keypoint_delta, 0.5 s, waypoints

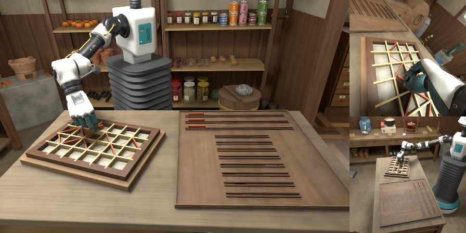R -305 460 739, 10 99 10, 49 3 -87, 0, tips 15 39 125, 21 55 125, 5 54 124, -9 38 59, -21 38 55. Base. Camera 531, -1 50 87, 100 3 0

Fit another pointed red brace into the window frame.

R496510498504499507509499499t501514495i499493497m500494497r500500500l501500500 B500500500
